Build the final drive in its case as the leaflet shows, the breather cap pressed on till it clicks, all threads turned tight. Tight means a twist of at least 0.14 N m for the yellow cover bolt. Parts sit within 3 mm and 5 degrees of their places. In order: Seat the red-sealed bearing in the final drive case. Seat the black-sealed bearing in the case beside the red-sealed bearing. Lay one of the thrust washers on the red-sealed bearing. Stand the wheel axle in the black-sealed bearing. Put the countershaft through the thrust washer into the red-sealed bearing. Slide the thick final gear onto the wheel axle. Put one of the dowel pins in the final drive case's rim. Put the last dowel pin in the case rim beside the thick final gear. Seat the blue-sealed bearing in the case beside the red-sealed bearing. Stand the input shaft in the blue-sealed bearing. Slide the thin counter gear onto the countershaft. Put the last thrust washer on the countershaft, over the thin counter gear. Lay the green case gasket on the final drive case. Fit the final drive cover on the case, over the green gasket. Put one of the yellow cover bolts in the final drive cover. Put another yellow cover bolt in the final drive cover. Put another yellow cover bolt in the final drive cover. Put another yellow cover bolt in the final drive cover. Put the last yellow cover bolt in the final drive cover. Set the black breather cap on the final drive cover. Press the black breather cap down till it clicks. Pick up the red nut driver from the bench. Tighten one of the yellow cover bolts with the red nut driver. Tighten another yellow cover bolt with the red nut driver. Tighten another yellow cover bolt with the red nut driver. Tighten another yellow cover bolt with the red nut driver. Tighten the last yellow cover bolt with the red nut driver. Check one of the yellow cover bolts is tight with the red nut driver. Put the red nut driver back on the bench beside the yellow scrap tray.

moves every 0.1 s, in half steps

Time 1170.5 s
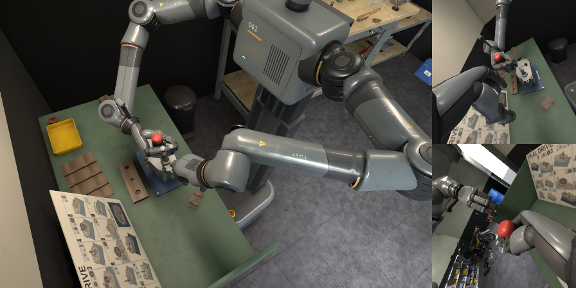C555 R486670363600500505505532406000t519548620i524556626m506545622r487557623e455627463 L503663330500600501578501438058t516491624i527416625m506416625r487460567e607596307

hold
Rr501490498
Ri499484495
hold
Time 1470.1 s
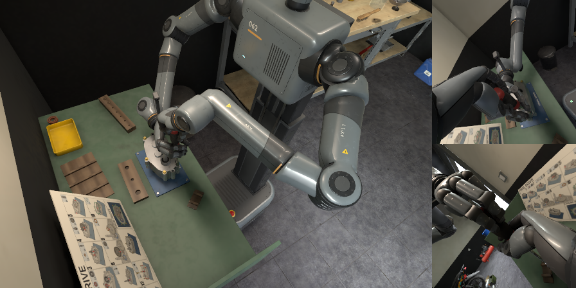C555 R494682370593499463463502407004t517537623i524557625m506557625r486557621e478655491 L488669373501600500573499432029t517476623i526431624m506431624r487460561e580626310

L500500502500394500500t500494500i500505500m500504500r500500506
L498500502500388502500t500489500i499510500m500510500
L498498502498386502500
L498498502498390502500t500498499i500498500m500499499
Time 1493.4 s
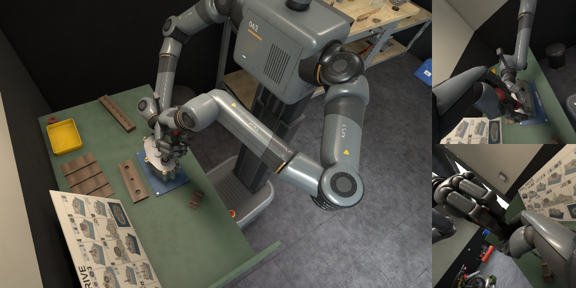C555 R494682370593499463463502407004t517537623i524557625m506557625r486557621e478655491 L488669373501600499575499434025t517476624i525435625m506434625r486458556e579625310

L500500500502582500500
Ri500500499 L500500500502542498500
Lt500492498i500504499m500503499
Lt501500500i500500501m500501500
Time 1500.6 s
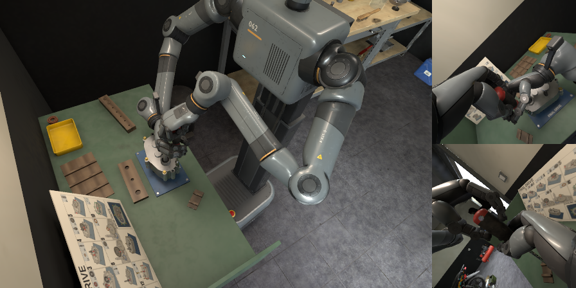C555 R493682370593499463463502407004t517537623i524557624m506557625r486557621e478655491 L487669373500600501592499539029t517477624i526430624m506432625r487460566e573644320

L500500500498522500500t501486497i500506499m500503498r500500497
L502500496498572500500t501489498
L504500496500598500500t501492499i500505500r500500497
L502500498502606500500t501492498i500506499r500500497
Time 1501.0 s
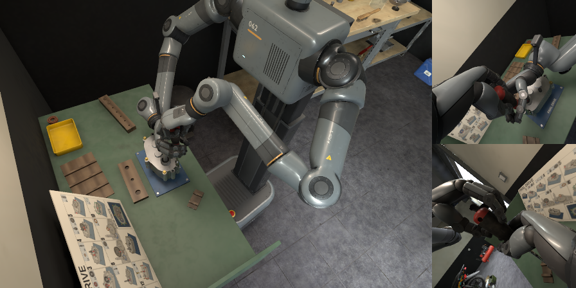C555 R494682370593499463463502407004t517537623i524557624m506557625r486557621e478655491 L487669373501600499600499499026t517474623i526430624m506432624r487460563e580639315

L500500500502608500500t501490498m500504499
L498500500502606500500r500500497
L498500498502606500500t500495499i500503500m500502500r500500499
L498500498502606498500t500501500i500499500m500499500r500500501e452474502
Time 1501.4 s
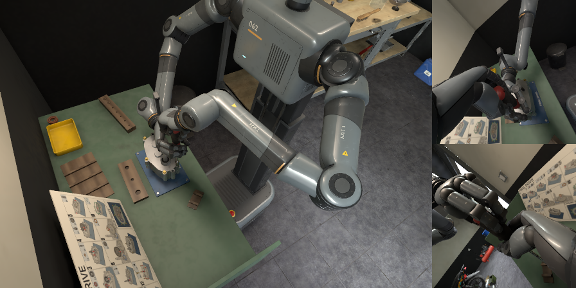C555 R494682370593499463463502407004t517537623i524557624m506557625r486557621e478655491 L488669373501600499569499427026t517474623i526430624m506432624r487460560e580626310

L498498500502580500500i500499500r500500502
L500498502502538500500t500502500i500498500m500498500
L502500500500484500500t500502500i500498500m500497500
L502500500500432498500t500503500i500497500m500496500
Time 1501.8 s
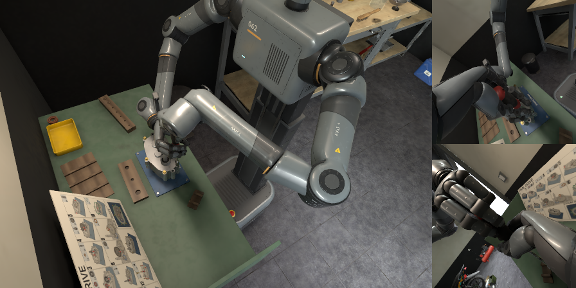C555 R493682370593498463463502407004t517537623i524557624m506557625r486557621e478655491 L487669373500600499545499411031t517476623i526428625m506430624r487460562e575626311

L504500502500404500500t500506500i500496500m500495500r500500502
L502498502500398502500t500505500r500500503
L500498502500396502500r500500504
L498500504500394502500
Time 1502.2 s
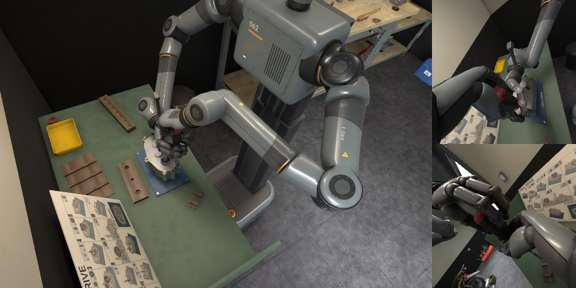C555 R494682370593499463463502407004t517537623i524557624m506557625r486557621e478655491 L488669373502600500594498465040t517481623i526425625m506425624r487460565e582630311

L496500504500394502500r500500502
L498500502498394502500
L500500502498412502500
L500498502498454502500
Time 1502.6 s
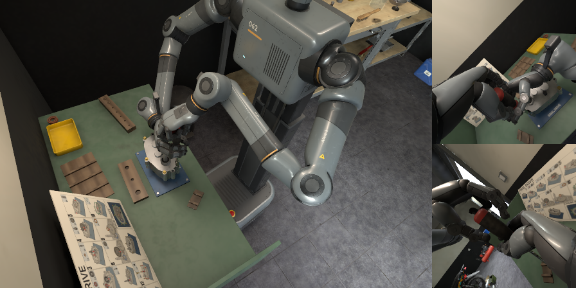C555 R494682370593499463463502407004t517537623i524557624m506557625r486557621e478655491 L487669373500600501593499538041t517482623i526424625m506425624r487460566e573642319

hold
hold
hold
hold
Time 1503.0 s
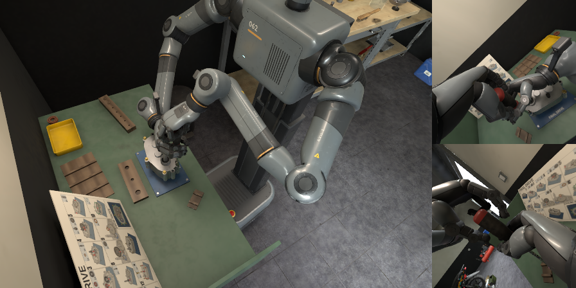C555 R494682370593499463463502407004t517537623i524557624m506557625r486557621e478655491 L487669373500600500590500543041t517482623i526424625m506425624r487460567e572643320

hold
L500498500t500495500i500505500m500505500
L500498498t500490500i499511500m500510500
Lt500496500i500502500m500501500
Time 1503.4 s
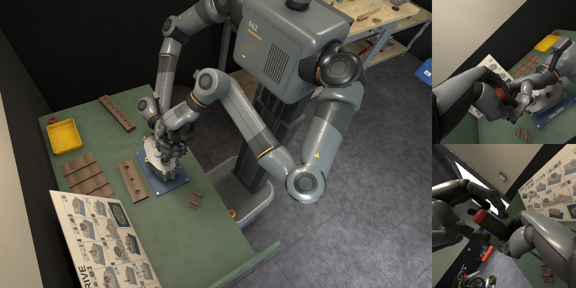C555 R494682370593499463463502407004t517537623i524557624m506557625r486557621e478655491 L487669373500600500590500543032t517478623i526429625m506429624r487460567e572643320

L500500498500510500500i500501500m500501500
L500500500500546500500i500503500m500504500
L500500500500584498500t500496499i500505499m500504499
L502500498500604500500t501490499i499507499m500505499r500500497
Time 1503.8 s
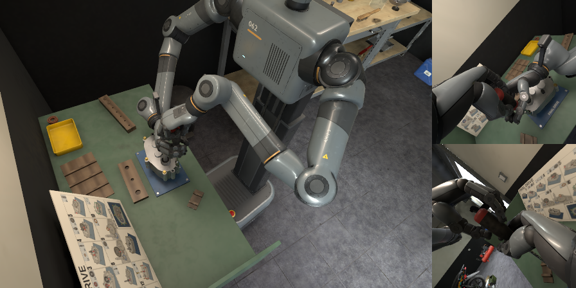C555 R493682370593498463463501407004t517537623i524557624m506557625r486557621e478655491 L487669373501600499599499511027t517477623i525433625m506433624r487460567e578638316

L502498498502606500500t500501500i500501500m500500501r500500501
L500498498502604500500t500497500i500502500m500503500r500500499
L498500500502602500500t500496499i500503499m500504499
L498498500502602500500t500497500i500501500m500501499
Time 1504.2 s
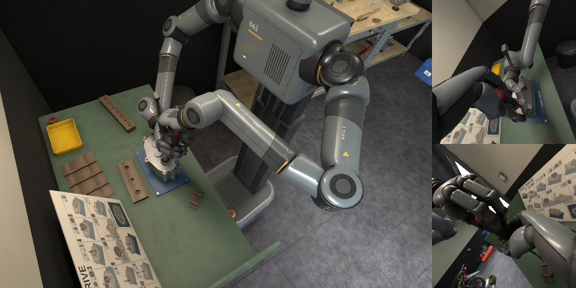C555 R494682370593499463463502407004t517537623i524558624m506557625r486557621e478655491 L488670373501600499578499437025t517475623i525434625m506434625r487460566e581626310

L498498500502600500500t500499500i500499500m500499500
L500498500504568500500t500501500i500498500m500498500
Lt500502500i500497500m500497500
L502500500500472498500t500503500i500497500m500497500
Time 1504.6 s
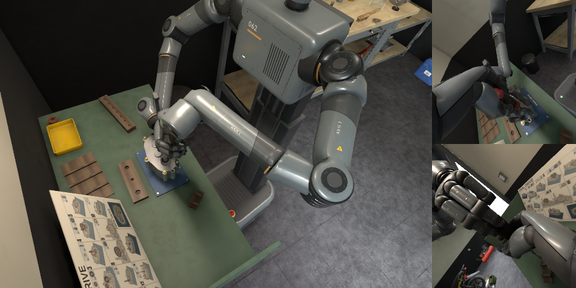C555 R493682370593498463463502407004t517537623i524558624m506557625r486557621e478655491 L487669372500600500539500408028t517476624i525432625m506432625r487460565e574623311

L502500500498424498500t500504500i500495500m500495500e540520495
L504500500500400500500t500503500i500495500r500500501e550544502
L502498502500392502500m500497500
L500500504500390502500
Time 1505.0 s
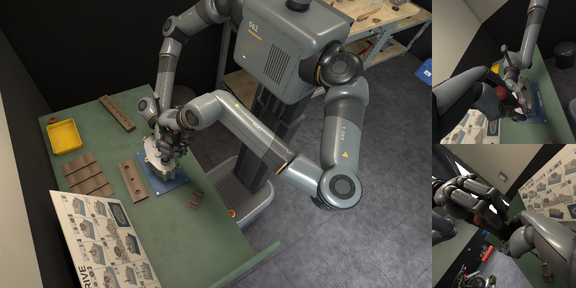C555 R494682370593499463463502407004t517537623i524558624m506557625r486557621e478655491 L488669372501600500588499452036t517480624i526427625m506427625r487460566e582630311

L498500504500392502500m500499500r500500501
L496500502500392502500t500501500
L498500502498392502500t500498500i500501500m500501500
L500498502498424502500t500495500i500505500m500505500e445522532
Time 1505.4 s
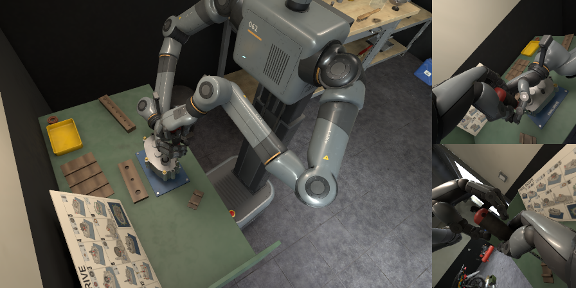C555 R494682370593499463463502407004t517537623i524558624m506557625r486557621e478655491 L487669372501600501595499531037t517480624i526426625m506426625r487460567e575642318

hold
Lt500495500i500505500m500505500
L502502498500504498500t500496500i500505500m500505500
L502502498500534498500t500497499i500501499m500502499
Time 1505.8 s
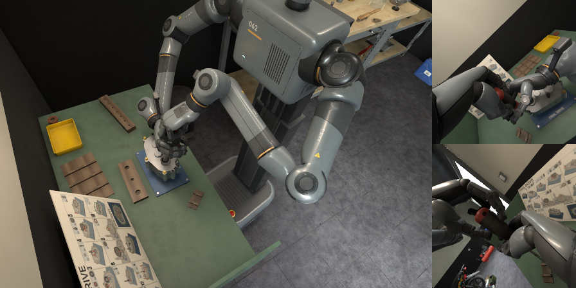C555 R494682370593499463463502407004t517537623i524558624m506557625r486557621e478655491 L487669373500600500591500542028t517476624i525432625m506431625r487460567e572642319

L500502500500576500500t500492498i500503499m500504498r500500497
L500502500500600500500t501487497i500504499m500505498
L502500498500606500500r500500497
L502500496502606500500i500505499m500507498r500500497
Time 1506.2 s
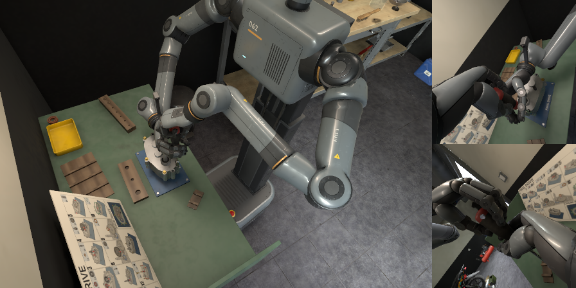C555 R494682370593499463463502407004t517537623i524558624m506557625r486557621e478655491 L488669373501600499597499477025t517474623i525433624m506431624r487460564e581633312

L500500498504604500500
L498500498502600500500t500495499i500502499m500503499r500500499
L496500500502600500500t500501500i500499500m500499500r500500502
L498498502502580500500
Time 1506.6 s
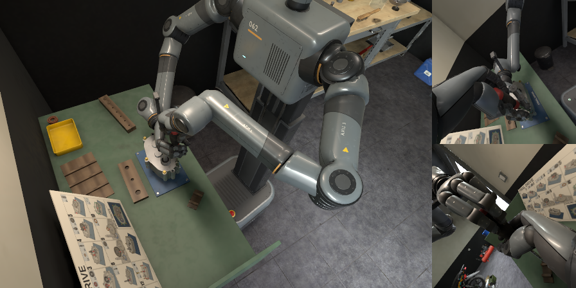C555 R494682370593499463463502407004t517537623i524558624m506557625r486557621e478655491 L487669372500600499554499416026t517475623i525433624m506431624r487460562e577623310

L500498502502542500500t500502500i500498500m500498500
L500500500502488498500t500502500i500497500m500498500
L502500498500436498500t500503500i500496500m500496500
L504500500500406500500t500503500m500497500e552532496
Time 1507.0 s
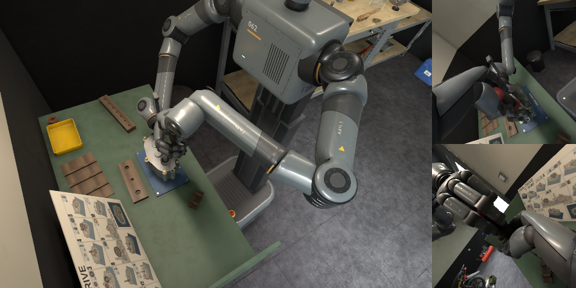C555 R493682370593498463463502407004t517537623i524558624m506557625r486557621e478655491 L487670372501600500558499418032t517477623i526429624m506428625r487460564e577623310

L504498504500398502500t500503500i500497500r500500501
L502500504500394502500r500500502e519558517
L498500504500394502500
L496500502500392502500
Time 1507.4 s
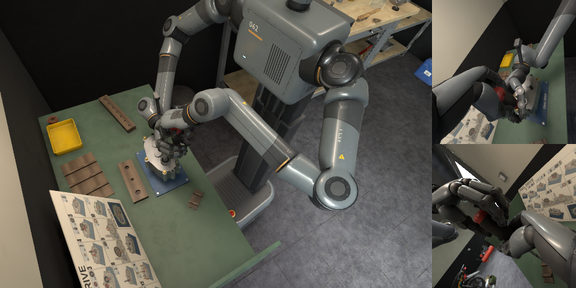C555 R494682370593499463463502407004t517537623i524558624m506557625r486557621e478655491 L488669373501600501598499483037t517480623i526427624m506426625r487460566e582634313

L498500502498390500500r500500501
L498498502498408502500t499496500i500503500m500504500e435528535
L500498502498452502500t499495500i500504500m500505500
L500498500m500505500
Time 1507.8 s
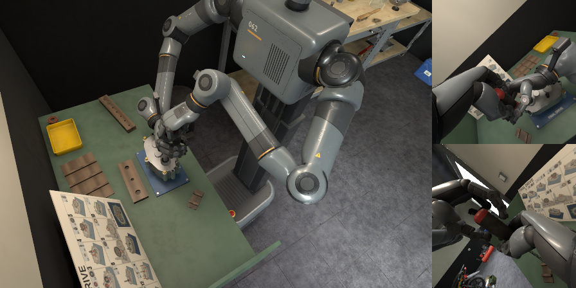C555 R493682370593498463463502407004t517537623i524558624m506557625r486557621e478655491 L487669373500600501590500543032t517477623i526429624m506429625r487460566e572641319

L502500498498502500500t500496500i500504500m500505500
L502500498498520500500t500496500i500504500m500505500
L500500500500560498500
L500500500500592498500t500499499i500499500m500501499
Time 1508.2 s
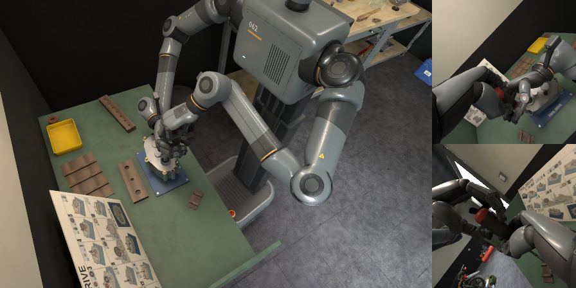C555 R494682370593499463463502407004t517537623i524558624m506557625r486557621e478655491 L487669373501600500597499524025t517475624i525433624m506433625r487460566e575639317

L502500498502604500500t501494499i500501500m500502499r500500499e553442460
L502500498502606500500t501489497i500503499m500505498r500500497
L500500496502604500500t501487497i500505499m500506498
L498500498502602500500t500493498i500503499m500504498r500500499
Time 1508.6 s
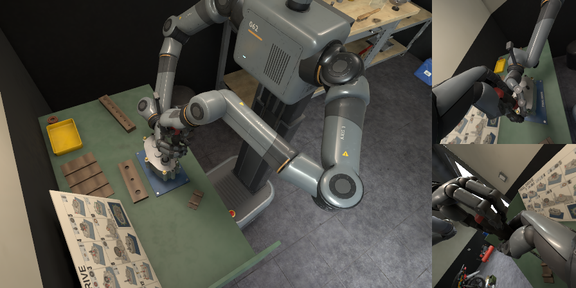C555 R494682370593499463463502407004t517537623i524558624m506557625r486557621e478655491 L488670373501600499585498448023t517473623i525433624m506433624r487460564e581626310

L496498500502602500500t500499500i500501500m500501500r500500502
L498498502504592500500t500502500i500499500m500499500
L500498502504556500500t500503500i500498500m500498500
L500498500502512500500t500503500i500497500m500497500
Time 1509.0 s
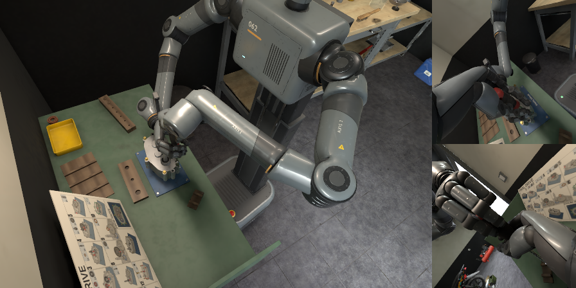C555 R493682370593498463463502407004t517537623i524558624m506557625r486557621e478655491 L487670373500600500542500409026t518475623i525432624m506432624r487460566e574622310

L502500498500458498500t500503500i500496500m500497500
L504502500498418498500t500504500i500496500m500495500e545520493
L504500502500402500500e546548503
L500498504500398502500i500498500
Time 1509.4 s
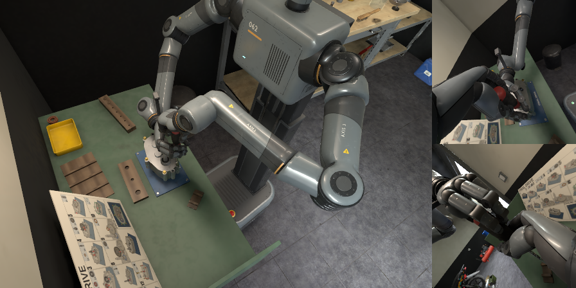C555 R494682370593499463463502407004t517537623i524558624m506557625r486557621e478655491 L488670372502600500578499438035t517479623i526427624m506427624r487460566e581626310

L498498502500394502500r500500501
L498500504500392502500
L498500502498390502500t499501500
L498498502498394502500
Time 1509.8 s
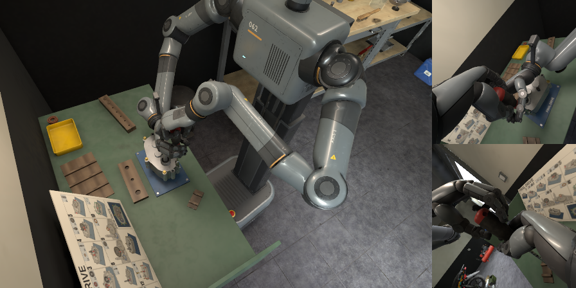C555 R494682370593499463463502407004t517537623i524558624m506557625r486557621e478655491 L488670373501600501600499503037t517480623i526426624m506426624r487460567e578638315

L498498502498428502500
L500498502498470500500
hold
hold
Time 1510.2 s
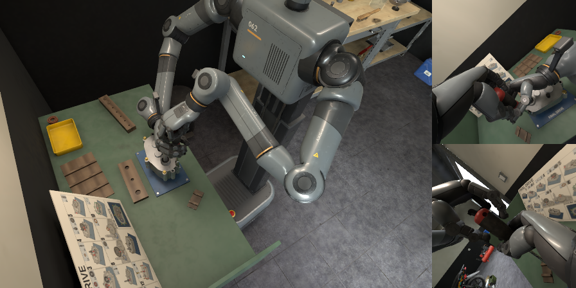C555 R493682370593499463463502407004t517537623i524558624m506557625r486557621e478655491 L487669373501600500590499544038t517480623i526426624m506426624r487460567e571643320

L500500498
hold
hold
L498500500
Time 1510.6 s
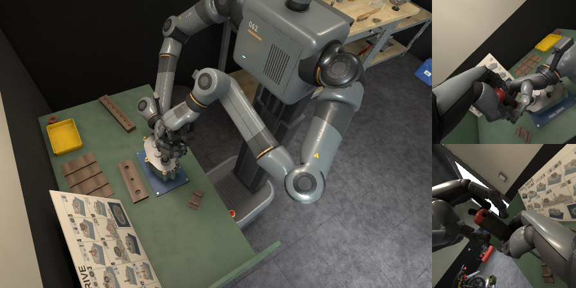C555 R494682370593499463463502407004t517537623i524558624m506557625r486557621e478655491 L487669373501600500590499544038t517480623i526426624m506426624r487460567e571643320

hold
hold
hold
R500504500
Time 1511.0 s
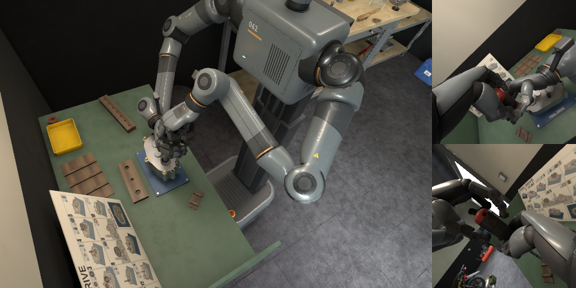C555 R494682370593499463463502407004t517537623i524558624m506557625r486557621e478655491 L487669372501600500590499544038t517480623i526426624m506426624r487460567e571643320

R500506500
R500504500
hold
hold
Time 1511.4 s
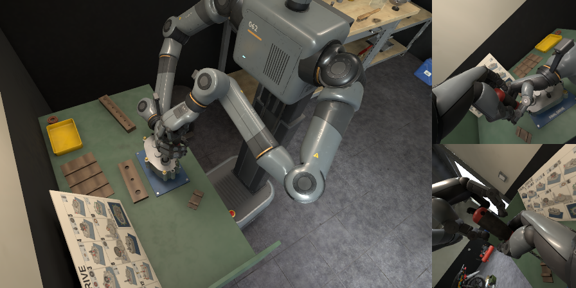C555 R494683370593499463463502407004t517537623i524558624m506557625r486557621e478656490 L487669373501600500590499544038t517480623i526426624m506426624r487460567e571643320

L500500500500474500500
L500500500500450502500
L500500502500442502500
L500500500498444500500t500498500i500502500m500502500e455512535
